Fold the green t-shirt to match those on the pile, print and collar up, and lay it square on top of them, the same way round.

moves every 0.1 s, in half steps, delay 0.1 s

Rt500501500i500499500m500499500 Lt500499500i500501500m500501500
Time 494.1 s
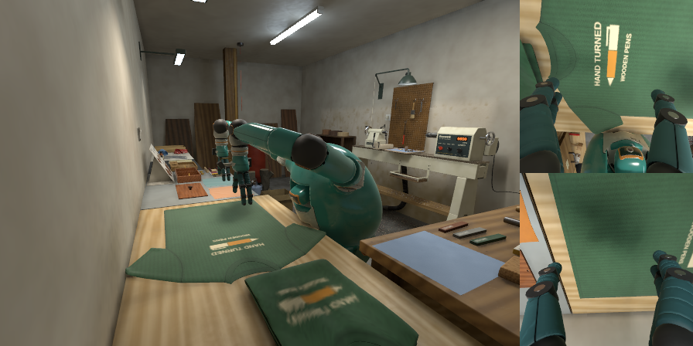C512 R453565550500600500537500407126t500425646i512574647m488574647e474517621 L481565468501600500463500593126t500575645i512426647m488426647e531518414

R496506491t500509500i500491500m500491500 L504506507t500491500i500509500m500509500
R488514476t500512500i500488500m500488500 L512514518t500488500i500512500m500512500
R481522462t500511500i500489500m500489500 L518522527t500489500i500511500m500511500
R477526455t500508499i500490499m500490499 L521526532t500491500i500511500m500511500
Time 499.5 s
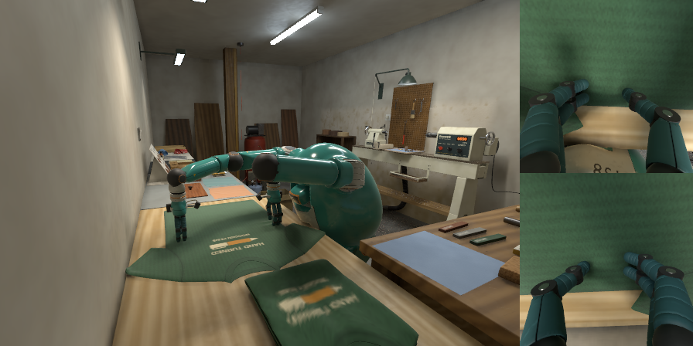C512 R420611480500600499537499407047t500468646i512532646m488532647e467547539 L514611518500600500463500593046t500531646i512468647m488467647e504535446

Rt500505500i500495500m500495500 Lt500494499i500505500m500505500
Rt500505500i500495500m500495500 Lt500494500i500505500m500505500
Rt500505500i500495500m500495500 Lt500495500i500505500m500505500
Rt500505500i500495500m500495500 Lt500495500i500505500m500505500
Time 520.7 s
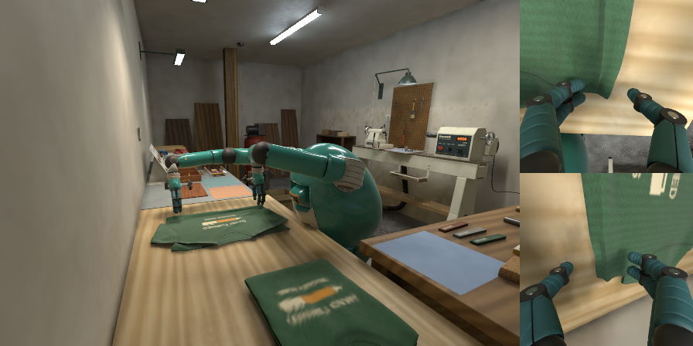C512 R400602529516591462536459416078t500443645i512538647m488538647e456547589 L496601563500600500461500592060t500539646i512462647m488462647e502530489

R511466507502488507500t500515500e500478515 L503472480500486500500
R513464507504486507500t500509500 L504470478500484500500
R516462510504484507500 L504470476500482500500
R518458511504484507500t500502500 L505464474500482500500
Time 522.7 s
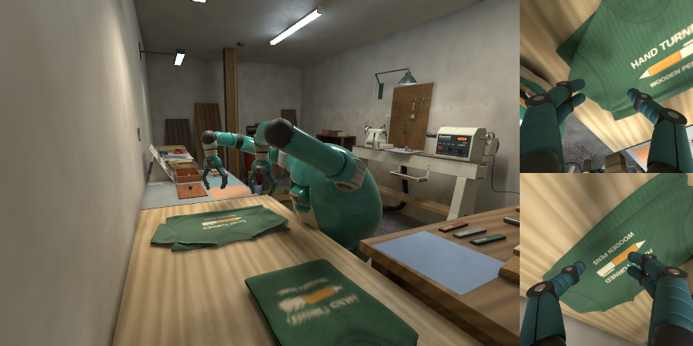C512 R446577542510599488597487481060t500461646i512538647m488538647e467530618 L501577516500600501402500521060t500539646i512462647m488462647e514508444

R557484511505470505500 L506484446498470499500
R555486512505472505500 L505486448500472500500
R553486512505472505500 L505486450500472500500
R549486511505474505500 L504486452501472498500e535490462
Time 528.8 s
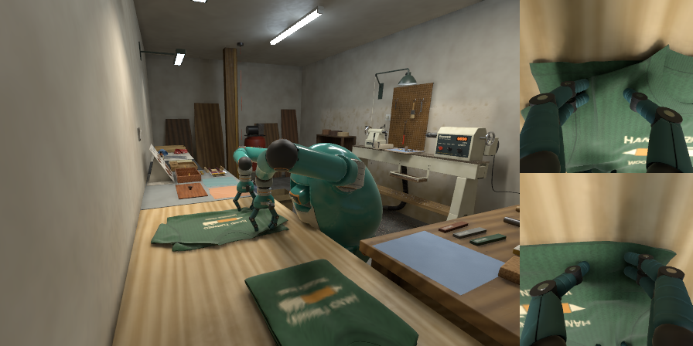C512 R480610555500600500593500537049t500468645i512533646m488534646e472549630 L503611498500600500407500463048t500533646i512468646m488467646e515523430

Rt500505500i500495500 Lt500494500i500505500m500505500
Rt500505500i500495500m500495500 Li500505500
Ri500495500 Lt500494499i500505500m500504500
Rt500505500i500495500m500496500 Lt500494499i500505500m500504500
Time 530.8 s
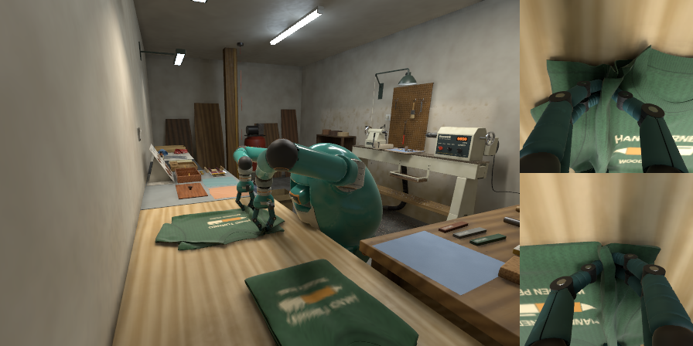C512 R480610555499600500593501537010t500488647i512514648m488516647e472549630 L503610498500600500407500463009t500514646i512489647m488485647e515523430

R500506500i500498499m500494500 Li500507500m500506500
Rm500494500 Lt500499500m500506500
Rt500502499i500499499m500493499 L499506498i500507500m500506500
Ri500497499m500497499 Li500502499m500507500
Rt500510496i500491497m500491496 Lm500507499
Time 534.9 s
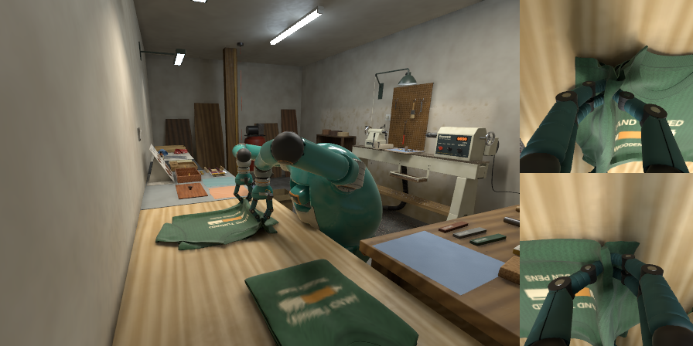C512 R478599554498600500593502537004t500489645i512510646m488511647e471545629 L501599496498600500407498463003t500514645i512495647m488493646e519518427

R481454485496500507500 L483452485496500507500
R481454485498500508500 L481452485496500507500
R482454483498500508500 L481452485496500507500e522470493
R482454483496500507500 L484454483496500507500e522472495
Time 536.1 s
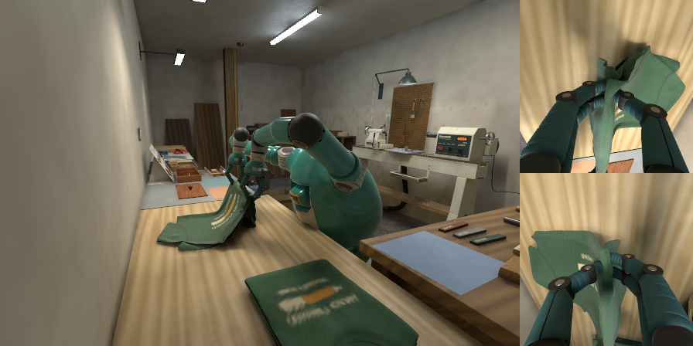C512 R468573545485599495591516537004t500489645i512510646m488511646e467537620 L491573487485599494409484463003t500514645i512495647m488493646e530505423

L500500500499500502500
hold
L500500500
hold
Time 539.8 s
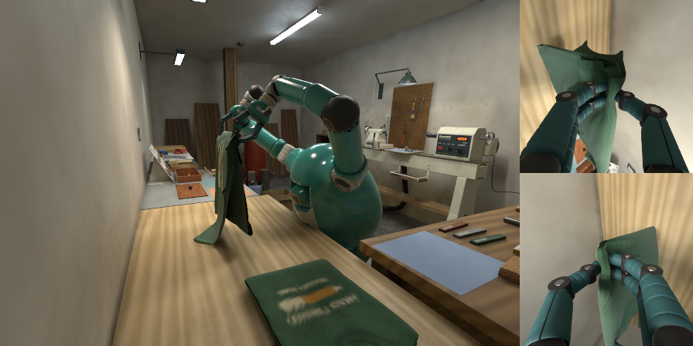C512 R460512524438575475571567523004t500488645i512509646m488510646e473501602 L480512464437575478429434475003t500515646i512495647m488495645e552494416

R518436461491504518500 L509436457493504519500
R518438461489504518500 L507438458493504519500
R516438463489504518500 L507438458493504519500e519514482
R516438463491504518500 L507438458493506519500e517516484
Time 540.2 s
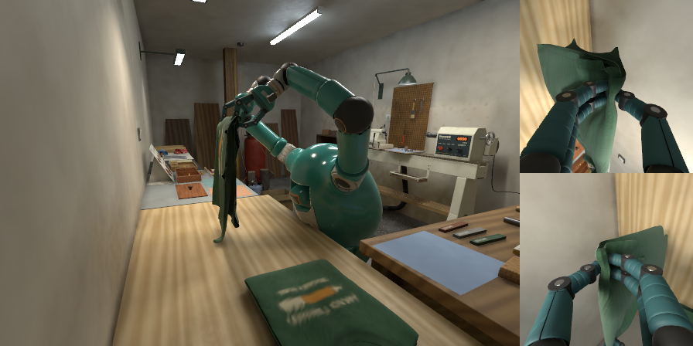C512 R464498515429565472563576516004t500488645i512509645m488509646e476494593 L482498455427565478438424480003t500515646i512496646m488495645e560495412

R518440461492504516500 L507440456494506517500
R522448456492504514500 L513446452496504515500
R527456451493504513500 L516454446496504514500
R531464446493504511500e532468448 L519464443497506512500
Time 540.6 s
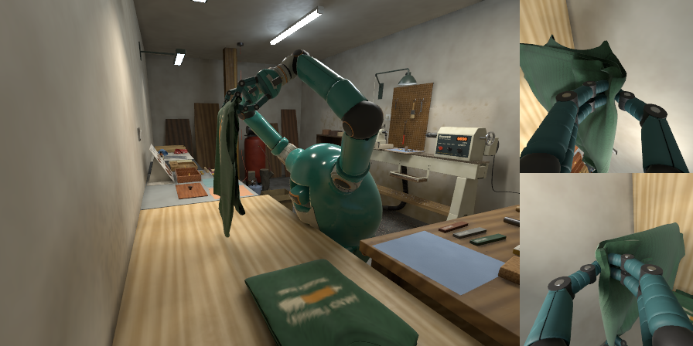C512 R467485507421554471554584510004t500488645i512509645m488509646e481487583 L483485446419554479448416486003t500515646i512496646m488495645e564498408

R534468443494504509500e537470446 L522470440497506510500
R536470441494504507500 L522472438498506508500e526528478
R534474443494504507500 L522474440498506506500
R531476444494504507500 L520478441498504506500
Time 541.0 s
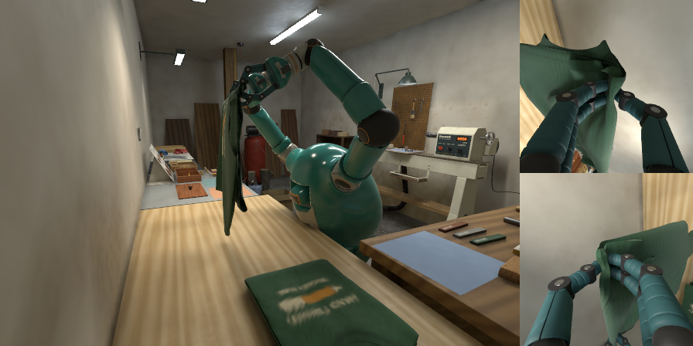C512 R474478494417548471549587504004t500488645i512509645m488509646e489481571 L488478433414548482453412489003t500515646i512496646m488495645e571503404

R531484444495504505500 L521484442498504506500
R532490442495502505500 L522490440499504504500
R530496442497502503500 L522496440499504504500
R527498445498502501500 L519500443499504502500
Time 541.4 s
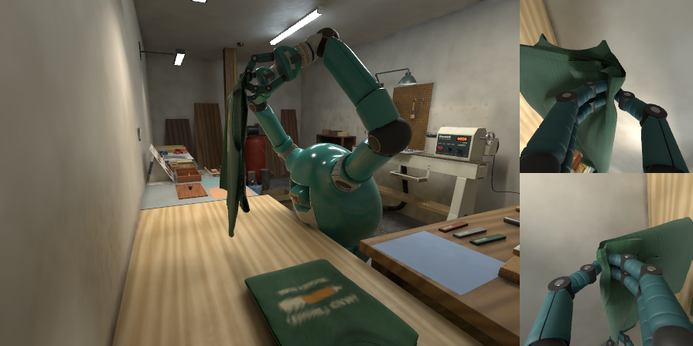C512 R481474482415544472546589500004t500488645i512509645m488509646e497478559 L492474420412545484456411492003t500515646i512496646m488495645e578508401

R526498447497504503500e532506442 L519498445499504502500
R526498449e528512441 L516498446499504502500
R526500449498502501500e529516444 L516498448499504502500
R523498452496502501500e530516448 L517500453499504502500
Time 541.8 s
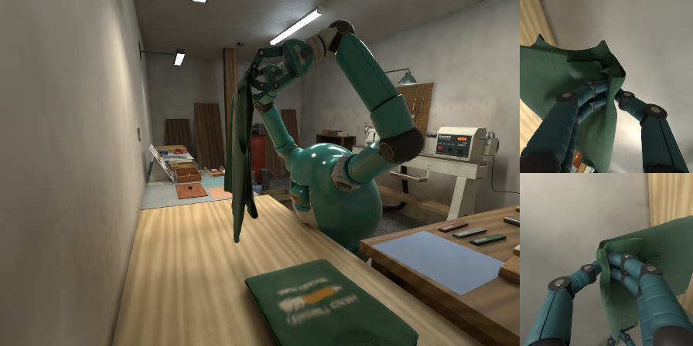C512 R487474470414543473545589498004t500488645i512509645m488509646e504479546 L496474408411544487457410493003t500515646i512496646m488495645e584512399

R522498456e532518450 L516498455
R523498460497502503500e531518452 L515498458499502502500
R520500464e530518456 L512500462499502502500
R517498465498502501500e531518459 L512498464499504502500
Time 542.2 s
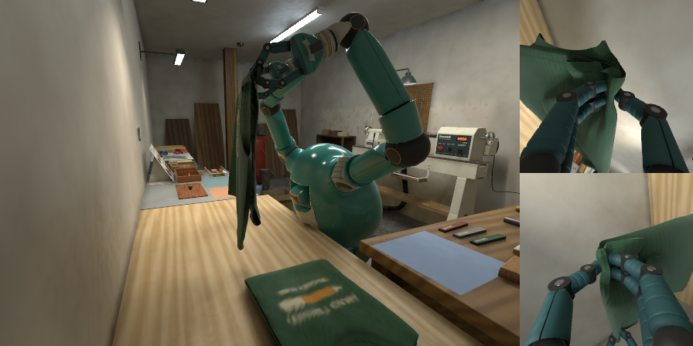C512 R492474461413542474544589495004t500488645i512509645m488509646e511483535 L499474398410543489457410494003t500515646i512496646m488495645e587514398

R514500469498502501500e528518464 L510500470
R509500482e518512478 L507500481
Re504504493
hold
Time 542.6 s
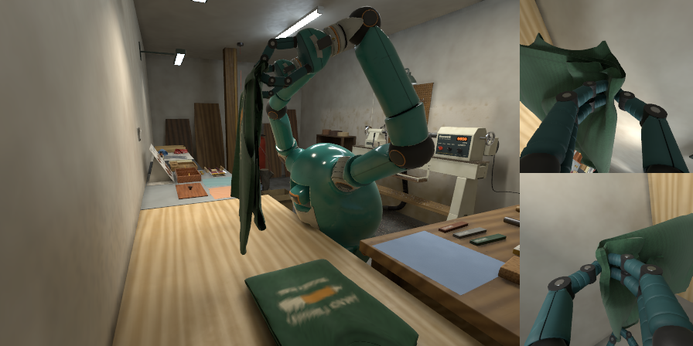C512 R495474454412541475544590494004t500488645i512509645m488509646e517486528 L501474392410543491458410495003t500515646i512496646m488495645e589515398

L499498502
hold
hold
hold
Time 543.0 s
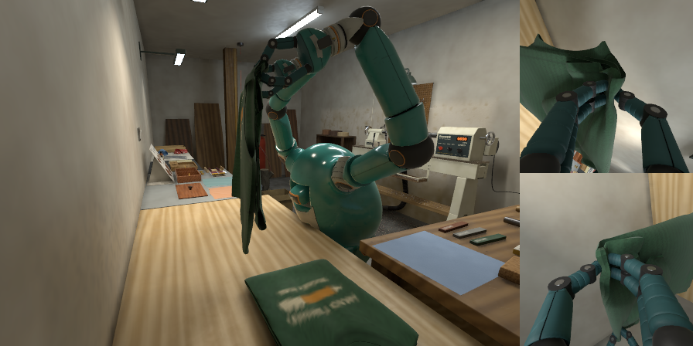C512 R495474455412541475544590494004t500488645i512509645m488509646e517486528 L501474392410543491458410495003t500515646i512496646m488495645e589515398

hold
hold
hold
hold
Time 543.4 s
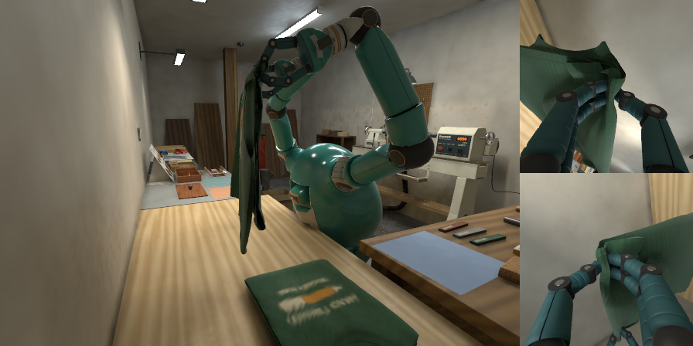C512 R495474454412541475544590494004t500488645i512509645m488509646e517486528 L501474392410543491458410495003t500515646i512496646m488495645e589515398

hold
hold
hold
hold
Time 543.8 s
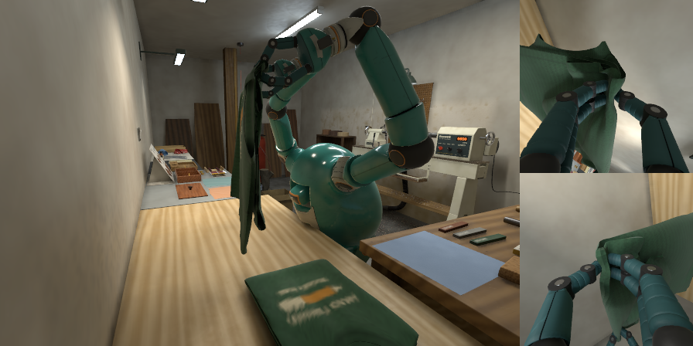C512 R495474454412541475544590494004t500488645i512509645m488509646e517486528 L501474392410543491458410495003t500515646i512496646m488495645e589515398

B500501502
B497506510
B493513524
B488521538
B485526548
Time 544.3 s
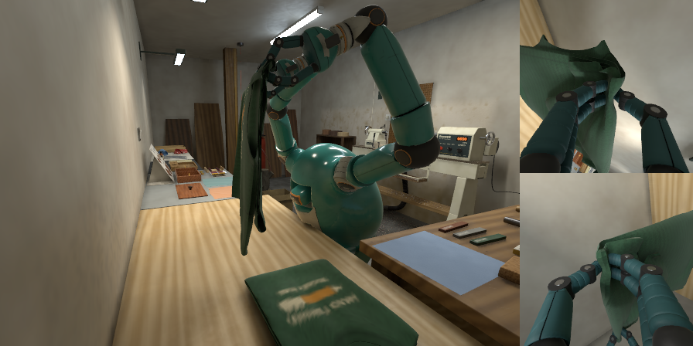C512 R498474451413541472544590495004t500488645i512509645m488509646e519486524 L507474388411543488457410494003t500515646i512496646m488495645e595515396

B484529553
B484530553
B485527549
B488522540
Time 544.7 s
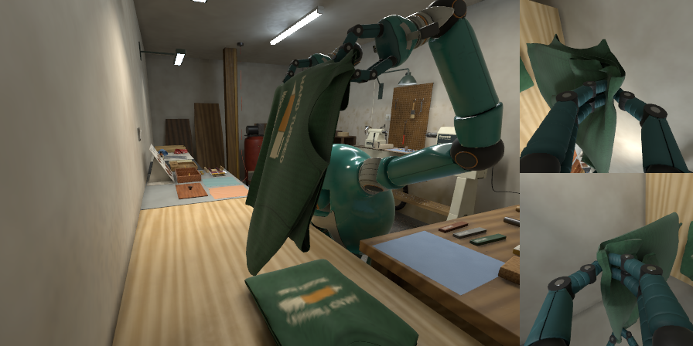C512 R524474430418541459544590502004t500488645i512509645m488509646e532486507 L542474370413543475459410487003t500515646i512496646m488495645e627515392

R499498504500500500500 B492515528
B496507513
hold
hold
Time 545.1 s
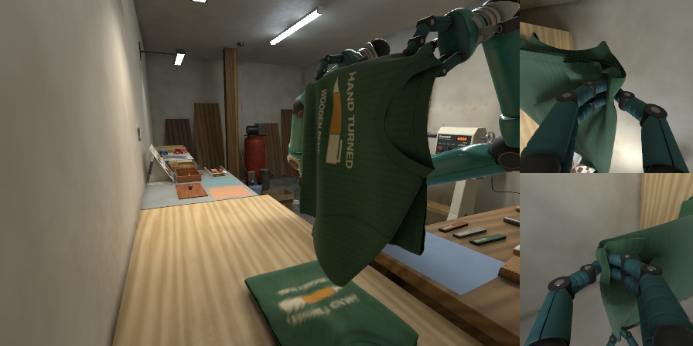C512 R541474421422541452543590506004t500488645i512509645m488509646e541486498 L564474362416542467461409484003t500515646i512496646m488495645e646515392

hold
hold
hold
hold
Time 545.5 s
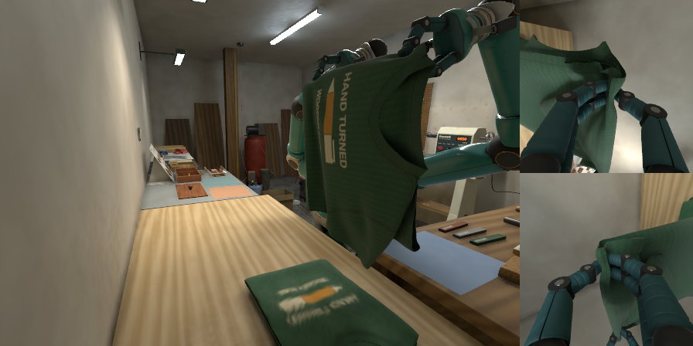C512 R539474422422541452544590506004t500488645i512509645m488509646e541486498 L562474363416543467461410484003t500515646i512496646m488495645e645515392

hold
hold
hold
hold
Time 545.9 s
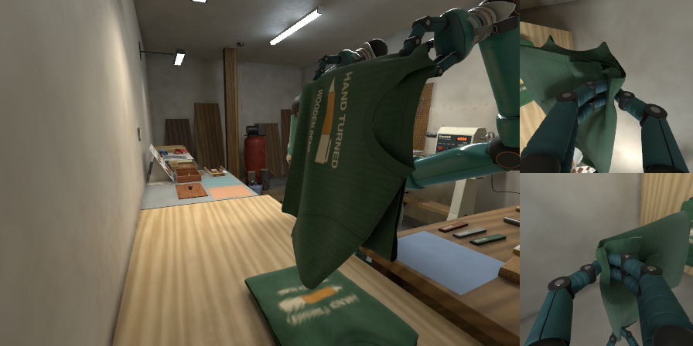C512 R539474421422541452544590506004t500488645i512509645m488509646e541486498 L562474363416543467461410484003t500515646i512496646m488495645e645515392

hold
hold
hold
hold
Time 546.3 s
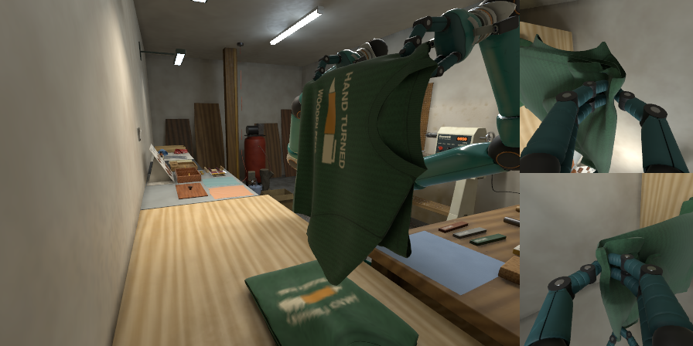C512 R540474421422541452544590506004t500488645i512509645m488509646e541486498 L562474363416543467461410484003t500515646i512496646m488495645e645515392

hold
hold
hold
hold
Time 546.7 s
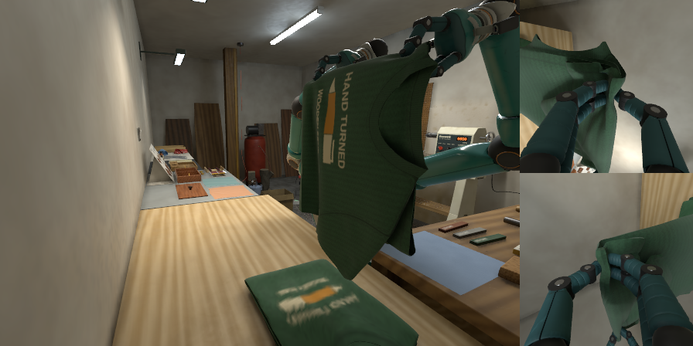C512 R540474421422541452544590506004t500488645i512509645m488509646e541486498 L562474363416543467461410484003t500515646i512496646m488495645e645515392

hold
hold
hold
hold
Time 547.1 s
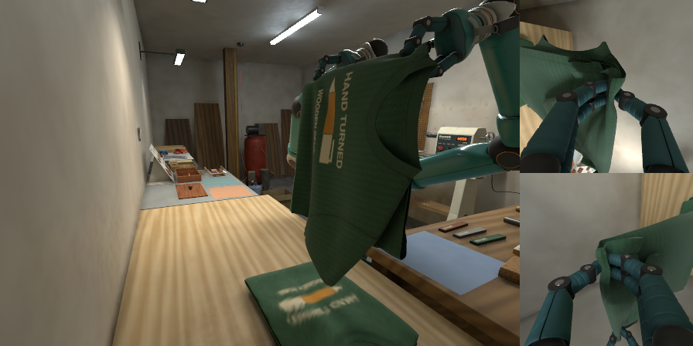C512 R540474421422541452544590506004t500488645i512509645m488509646e541486498 L562474363416543467461410484003t500515646i512496646m488495645e645515392

hold
hold
hold
hold
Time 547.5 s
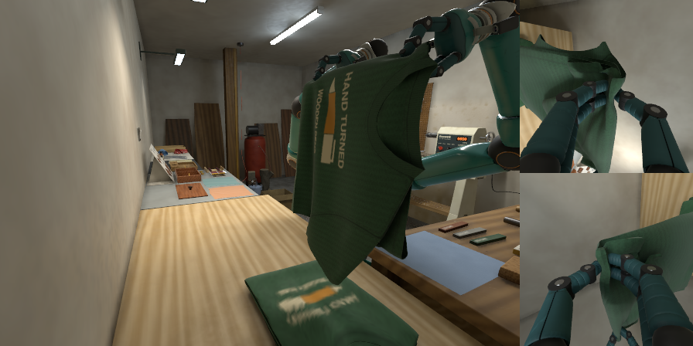C512 R540474421422541452544590506004t500488645i512509645m488509646e541486498 L562474363416543467461410484003t500515646i512496646m488495645e645515392

hold
hold
hold
hold
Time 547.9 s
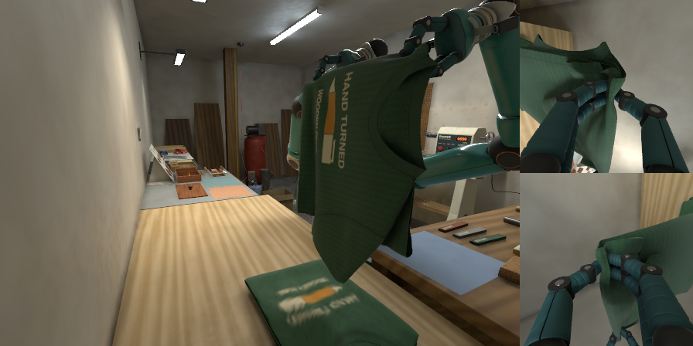C512 R540474421422541452544590506004t500488645i512509645m488509646e541486498 L562474363416543467461410484003t500515646i512496646m488495645e645515392

hold
hold
hold
hold
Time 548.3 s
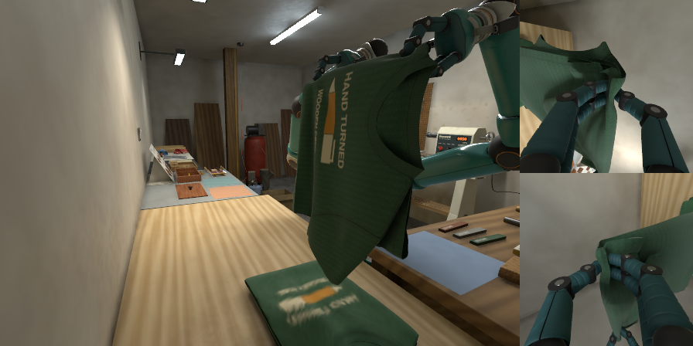C512 R540474421422541452544590506004t500488645i512509645m488509646e541486498 L562474363416543467461410484003t500515646i512496646m488495645e645515392

hold
hold
hold
hold
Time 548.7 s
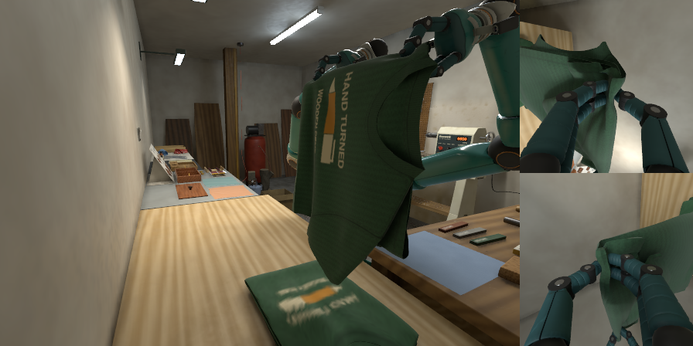C512 R540474421422541452544590506004t500488645i512509645m488509646e541486498 L562474363416543467461410484003t500515646i512496646m488495645e645515392

hold
hold
hold
hold
hold
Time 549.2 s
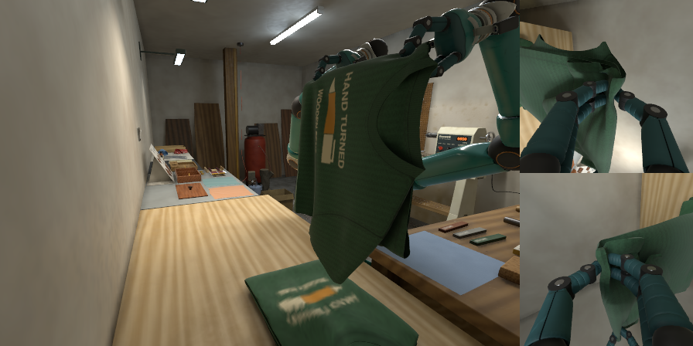C512 R540474421422541452544590506004t500488645i512509645m488509646e541486498 L562474363416543467461410484003t500515646i512496646m488495645e645515392

hold
hold
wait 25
R506504502499498498500 L508504502
R514508504497496497500 L514508504501500498500
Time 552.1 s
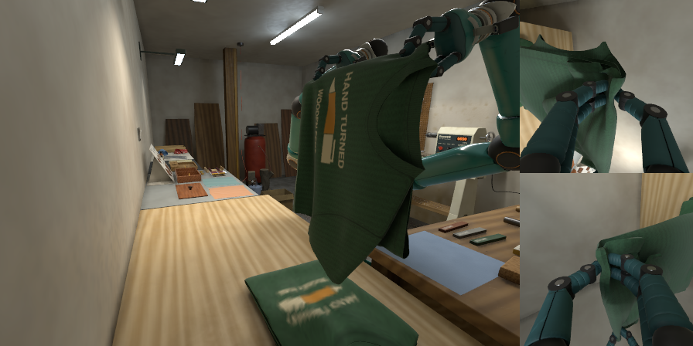C512 R540474421422541452544590506004t500488645i512509645m488509646e541486498 L562474363416543467461410484003t500515646i512496646m488495645e645515392

R518510503495496495500 L518508503501500496500
R520510503495496495500 L520508503501500496500
R522510504495494495500 L522510504501500496500
R524512504495494495500 L524512504501500496500
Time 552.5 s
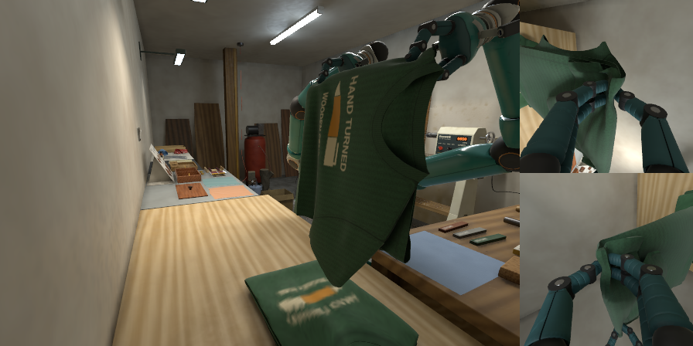C512 R543476422425542449547588504004t500488645i512509645m488509646e539487498 L566475364417545467459411483003t500515646i512496646m488495645e648516393

R524512504494494492500 L526514505501500496500
R524514504494494492500 L526514505502500494500
R524514504494494492500 L528514505502500494500
R524516502494494492500 L526514505502500494500
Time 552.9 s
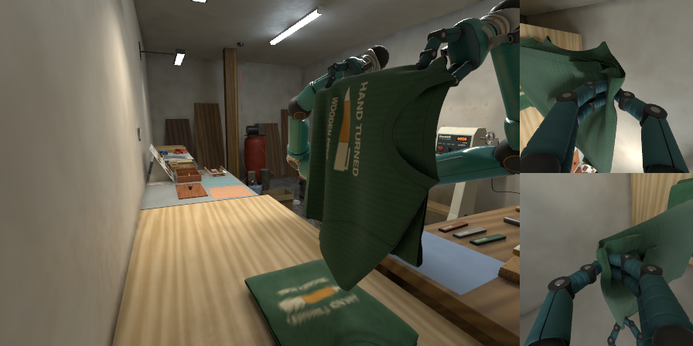C512 R548478423430543443551586503004t500488645i512509645m488510646e537487498 L571479364418548468455412482003t500515646i512496646m488495645e651518394

R514522502498496491500 L515522500503500495500
R501530498504498493500 L501530498504500493500
R491534496506500493500 L491534496504500491500
R487532495506500493500 L485532494502500492500
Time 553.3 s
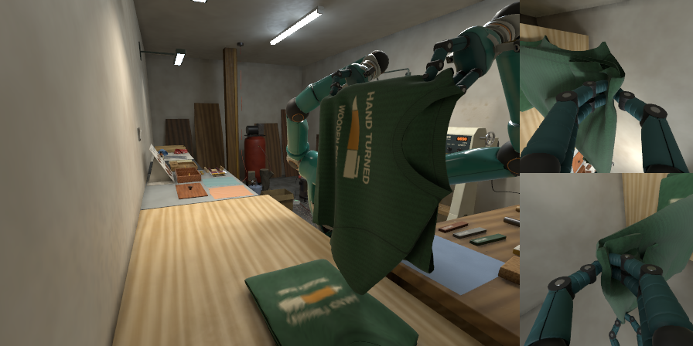C512 R551483423434547441556583504004t500488645i512509645m488510646e535489496 L575483365421552469452415481003t500515646i512496646m488495645e654519395

R483530494506500493500e480508497 L483530494502500492500
R479530493508500494500 L481530493504500493500
R477532492508500494500 L477532492504500493500
R478534490506500493500e478510498 L475532491502500492500
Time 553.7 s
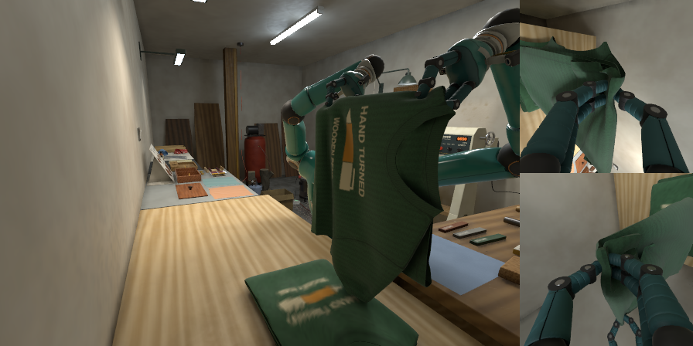C512 R548490421436552443559580507004t500488645i512509645m488510646e530492495 L571490363424558470447418479003t500515646i512496646m488495645e654520394

R478532490506502493500e480502505 L475532491502500492500
R477530492507502496500 L477532492504500493500
R477532492508500494500 L478532490504500493500
R476534490506500493500 L476532490502500492500
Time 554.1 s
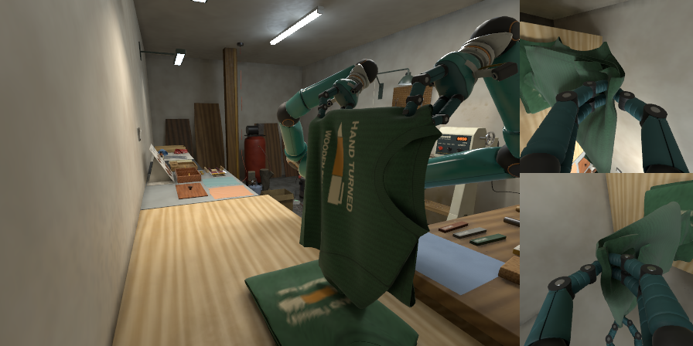C512 R543497420438558447563577511004t500488645i512509645m488510646e526493495 L566498362427563471442422477003t500515646i512496646m488495645e653520394

R476532490506500493500e481510501 L476534490502500492500
R476532490508500494500e484502506 L475534491504500493500
R475532491508500494500e483506502 L478532490504500493500
R476532490506500493500 L478530490502498494500
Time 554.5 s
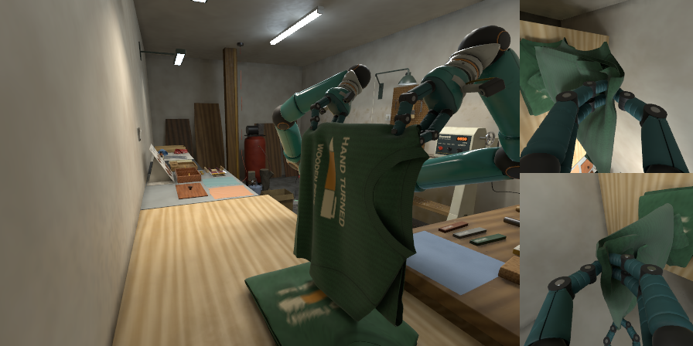C512 R538505417441564450566573515004t500488645i512509645m488510646e522496495 L561505360431567473437426475003t500515646i512496647m488495645e650520392

R476536490506502493500 L476534490502498492500
R475534491508502494500 L475534491502500492500
R477532492508500494500 L476534490504500493500
R476532490506500493500 L476530490504500493500
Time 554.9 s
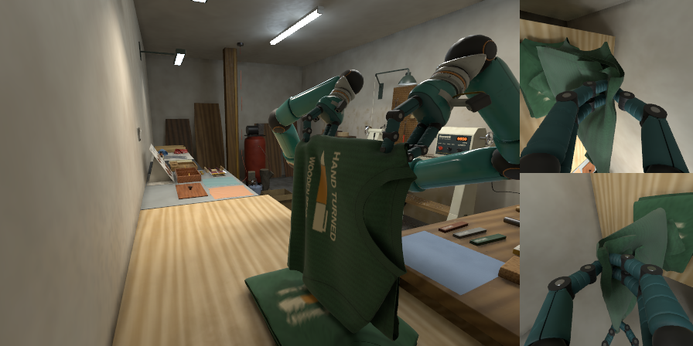C512 R533512415444569454570569518004t500488645i512509646m488510646e518499494 L556512357435572474434430473003t500515646i512496647m488494646e647520391

R474528489505500497500 L474528489
R472526489504502499500 L471526490501500498500
R472522489504502499500 L472522489501500498500
R470520488 L470520488
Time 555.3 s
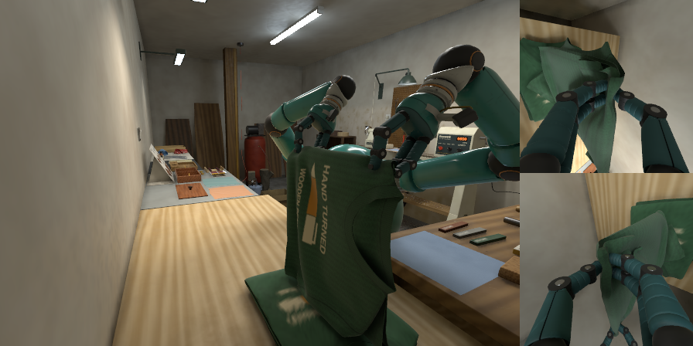C512 R527519413446572457572566520004t500489645i512509646m488510646e515503493 L550519355438574475431433472003t500515646i512495647m488494646e644520389

R468520488502500501500 L470520488
R470520488502500501500 L470520488501500498500e483496495
R474520489504500499500 L472518489
R474518489 L472518489
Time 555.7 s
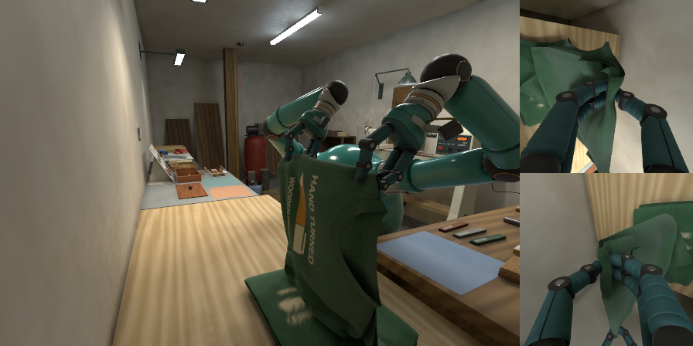C512 R521523410446573459572566522004t500489645i512509646m488510646e512506492 L544523353439575476430434472003t500515646i512495647m488494646e639520388

R474518489502502501500 L474520489
R473518491502502501500 L476518490
R475518491 L475516491501500498500
R475516491502500501500 L475516491
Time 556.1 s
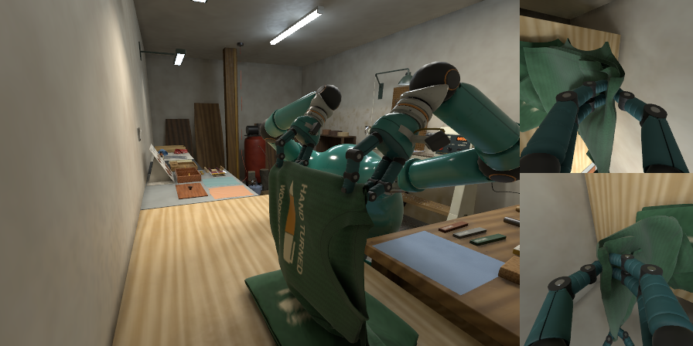C512 R515527408445574461573565522004t500489645i512509646m488510646e510508492 L538527350439575476430434472003t500515646i512495647m488494646e635520387

R477514492504500499500 L477514492
R480514491 L480514491
R482514491502502501500 L482512491
R483512494 L481512493
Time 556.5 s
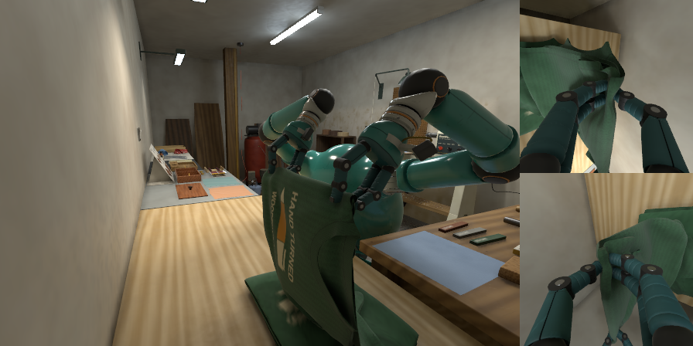C512 R510531406446575463573564524004t500489645i512509646m488510646e509510491 L533531348440576476429435472003t500515646i512495647m488494646e631521386

R485510494502500501500 L483510494
R485510494 L487510495501500498500
L493506496
R496502499
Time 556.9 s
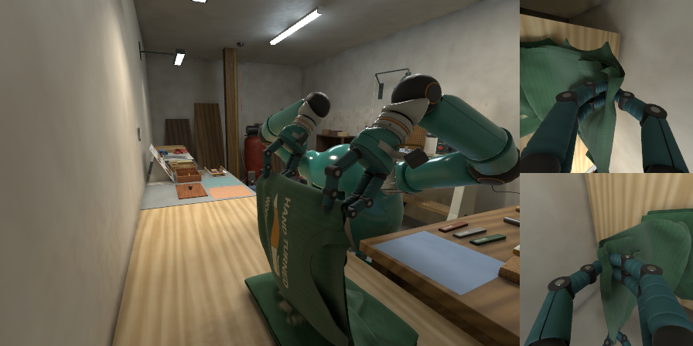C512 R507533405445576464573564524004t500489645i512509646m488510646e509512491 L530533347440577476429436472003t500515646i512495647m488494646e628521385

hold
hold
hold
hold
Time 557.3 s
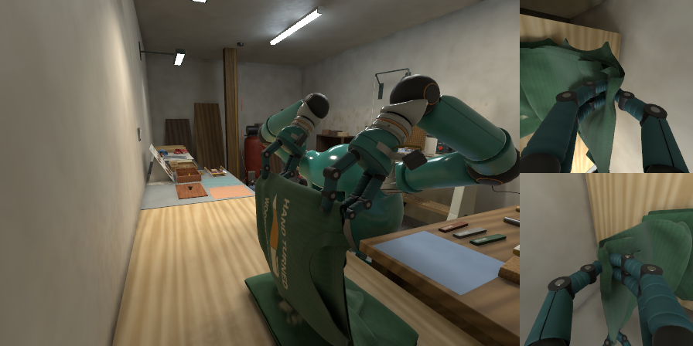C512 R506534405445576464573564524004t500489645i512509646m488510646e508512491 L529533347440577477429436472003t500515646i512495647m488494646e627521385

hold
hold
hold
hold
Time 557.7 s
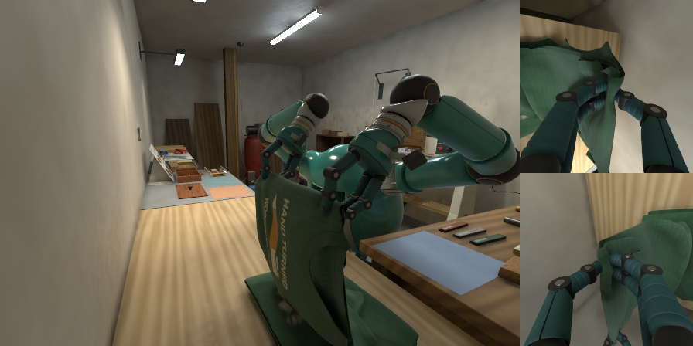C512 R506534405445576464573564524004t500489645i512509646m488510646e508512491 L529534347440577477429436472003t500515646i512495647m488494646e627521385

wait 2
R494500498 L494500498
R489502495 L486502496
R483502494 L481502493
R481502493 L481504493
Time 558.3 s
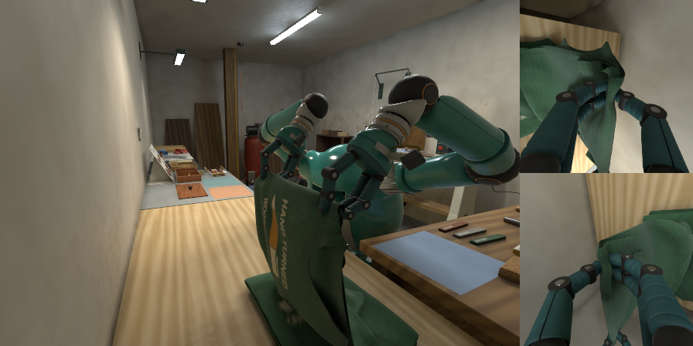C512 R505534404445576464573564524004t500489645i512509646m488510646e508512491 L528534346440577476429436472003t500515646i512495647m488494646e626521385

R479504493 L479502493
R477504492 L478504490
R475504491 L476504490
R476504490 L476506490
